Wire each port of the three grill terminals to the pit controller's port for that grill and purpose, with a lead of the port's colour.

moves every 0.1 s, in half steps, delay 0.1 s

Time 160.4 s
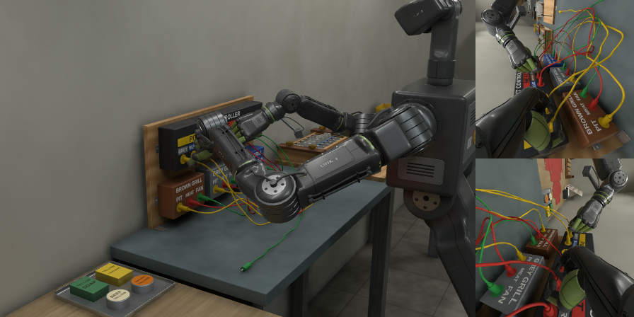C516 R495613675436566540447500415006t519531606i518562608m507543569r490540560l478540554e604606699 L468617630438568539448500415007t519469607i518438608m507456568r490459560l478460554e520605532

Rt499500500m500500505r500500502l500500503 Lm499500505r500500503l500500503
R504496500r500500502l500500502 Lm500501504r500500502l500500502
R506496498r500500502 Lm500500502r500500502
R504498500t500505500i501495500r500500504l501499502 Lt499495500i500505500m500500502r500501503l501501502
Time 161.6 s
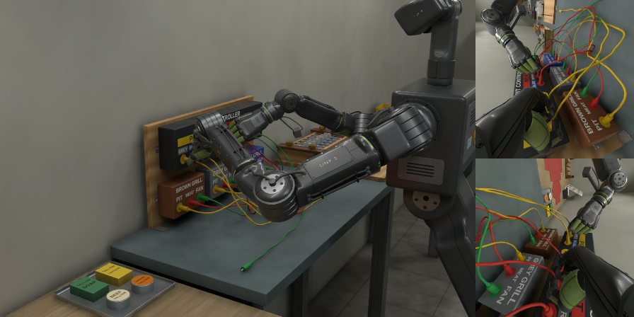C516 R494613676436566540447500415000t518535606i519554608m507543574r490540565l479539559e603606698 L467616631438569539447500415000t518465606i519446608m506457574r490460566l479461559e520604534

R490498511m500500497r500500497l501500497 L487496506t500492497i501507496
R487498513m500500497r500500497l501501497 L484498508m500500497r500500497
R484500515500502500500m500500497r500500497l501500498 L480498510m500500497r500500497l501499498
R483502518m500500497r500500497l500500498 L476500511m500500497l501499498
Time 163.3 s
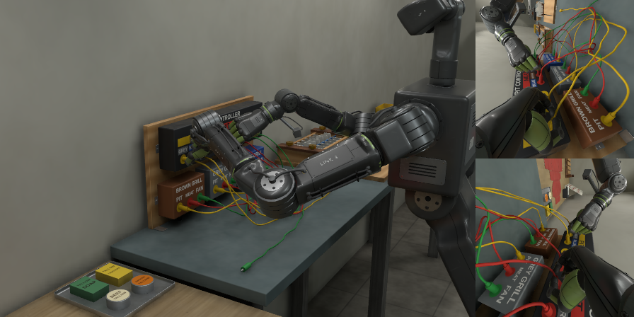C516 R494612676436566540447500415003t518533606i519560608m506543572r490541564l479539558e603606698 L465616632439569539447500415000t520465605i519446605m507455563r490457556l478458551e519604537

R501502502t500499500r500500502l500500502
R501502502m500500501
R501504502
hold
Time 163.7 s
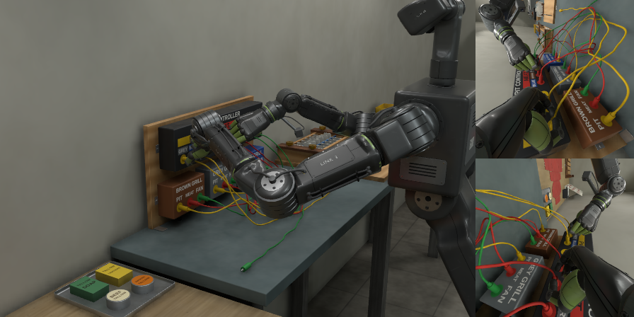C516 R496612675436566540447500415007t517531607i518563608m506543574r490541566l479539560e603606698 L465616632439569539447500415000t520465605i519446605m507455563r490457556l478458551e519604537

L478498507
hold
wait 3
R493502504
R491504504
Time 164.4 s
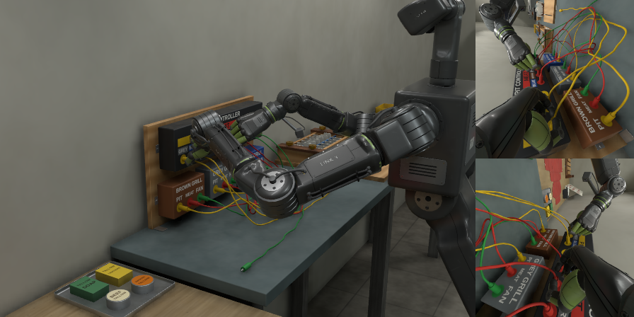C516 R496612675437566540447501415007t517531607i518563608m506544574r490541566l479539560e604606698 L465616632438569539447500415000t520465605i519446605m507455563r490457556l478458551e519604537

hold
R495502503
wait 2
R494502506t500505500i501494500
R493502507
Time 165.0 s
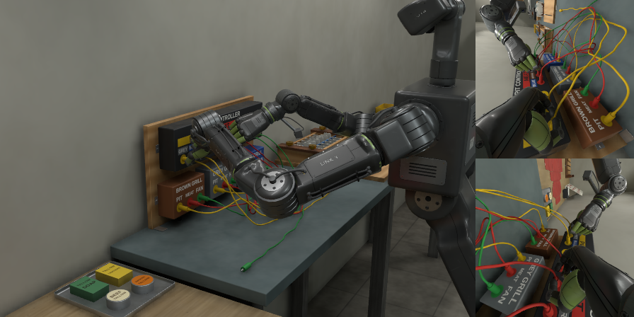C516 R495613675437566540447500415007t517531607i518563608m506544574r490541566l479539560e603606698 L465616632438569539447500415000t520465605i519446605m507455563r490457556l478458551e519604537

hold
Ri500494500
R495502503502500499500i500494500
R492502505t500501499i501494499
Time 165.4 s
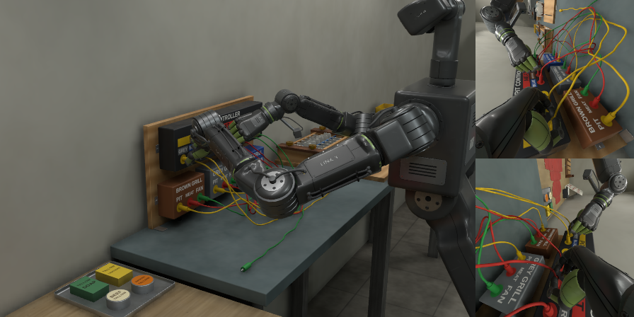C516 R494613676437566540447501415000t517536607i518556609m506544574r490541566l479539560e602606698 L465616632438569539447500415000t520465605i519446605m507455563r490457556l478458551e519604537

R489500509t500498499i500498498
R487500513t500503498i501495497m500500499r500500499l500500499
R484500515t500506497i501493496m500500497r500500497l500500497
R481500519t501508497i502492496l501500497
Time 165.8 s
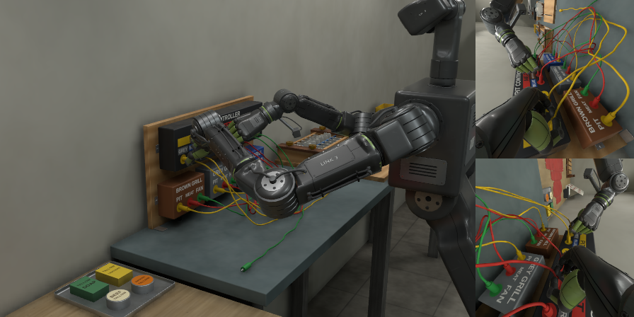C516 R494613676437566540447501415000t518535605i519553607m506544574r490541566l479539559e602605697 L465616632438569539447500415000t520465605i519446606m507455563r490457556l478458551e519604537

R477502524t500508497m500500497r500500497
R474502526m500500497r499500497l501501497
R472502527i499492497m500500497
R474502526m500500497r500500497
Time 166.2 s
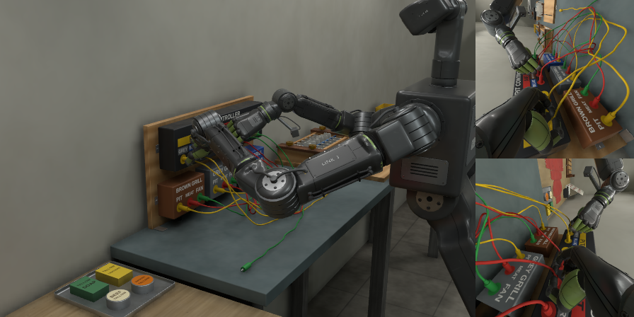C516 R492613677437566540448501415000t520536604i522553607m506544570r490541562l479540556e600605697 L465616632438569539447500415000t520465605i519446606m507455563r490457556l478458551e519604537

Rm500500497r500501497l500500498
hold
Rt499507499m500500497r500501497l500500498
hold
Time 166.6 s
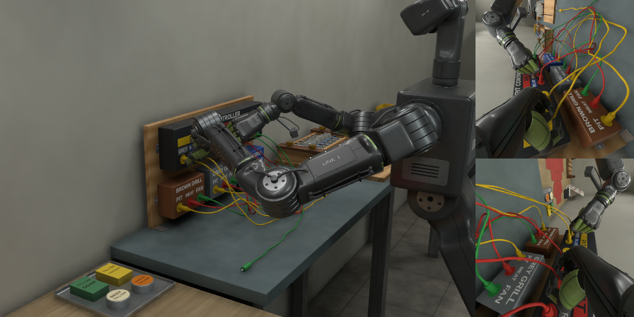C516 R492613676437567540448501415000t520536604i520553606m506544565r490542558l479540553e600605696 L465616632438569539447500415000t520464605i519446606m507455563r490457556l478458551e519604537

R478496529i501493498m500500498l500500499 L480498506i501507498
R490496521t498504500i500497500m500500501r500500501l500500501 L490498499t498495498i501503499m500500502r500501502l500501501
R503496512t498498502i499505502m500500506r500499504l500499504 L503498493t497501500i499496501m500501507r500501504l501502506
R514498503t498494503i498510502m500500509r500497505 L513500487t498505502i499491501m500502508r500504507l501502505
R524496496500504500500t498493503i498510501m500499507r500499507l500499506 L524498485500498500500t498507503i498491501m500500506r500502508l501501507
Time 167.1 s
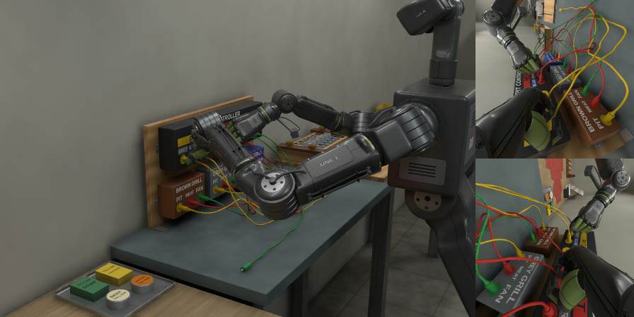C516 R493613677437566541447501415000t518535605i519556607m506543570r490540561l478539555e602606698 L466617631438568538447500415001t518465606i518442607m507457569r490459560l479460555e519605534

R536484486498512501500i498510501m500500502 L532484484500490500500t499505501m500499504r500501505
R552468481498522501500t500498500i499504500m500500502l501500502 L540472477500480500500t500502499i500498500m500500502r500499503l500501502
R577468493497536499500i500500501l501500501 L549470461500470500500m500500502r500500501l500500501
R596478512497546499500i500498500 L554476451502460499500m500500502
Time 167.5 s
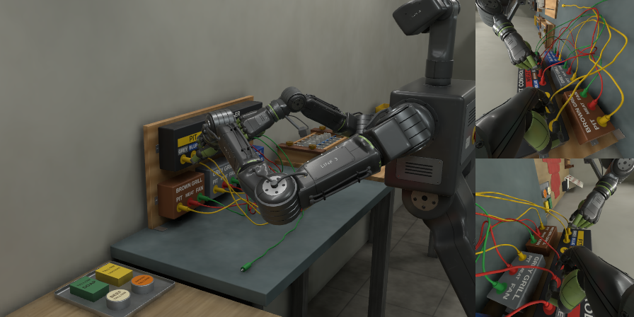C516 R501610675442566548437500422009t517530607i517565608m506543573r490540565l479539559e605607699 L471613627434568532457500410009t517470607i518436608m507456572r490460565l479461559e521604528

R606498527497546499500 L554492444502456499500
R608514542499544498500 L551506436501454497500
R605524551499542498500e568518525 L549518428501454497500
R602530555499538498500 L548528424501456497500
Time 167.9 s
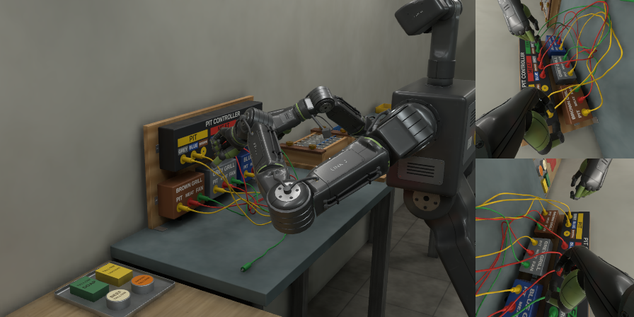C516 R524610682461567563414499448009t518530607i518564608m506543574r490540566l479539560e616612703 L482613612428569509489501401009t518470606i518436608m507456574r490460566l479461559e525604517

R601538556498536497500 L546536420502456499500
R599542557498534497500 L542544421502458499500
R596544560499534498500 L537548421499460498500
R592546562499534498500 L534552423499460498500
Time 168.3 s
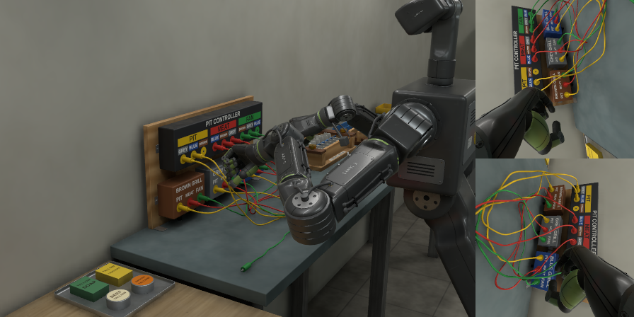C516 R546619695479568570404498473009t518530607i518564608m506543574r490540566l479539560e633615708 L492621593429569487520502402009t518470606i518436608m507456574r490460566l479461559e534605504

R592550562499534498500 L530558426501458497500
R588554560499534498500 L530562428501458497500
R586558559499534498500 L528566432499456498500
R585560557498536497500 L525568436499454498500
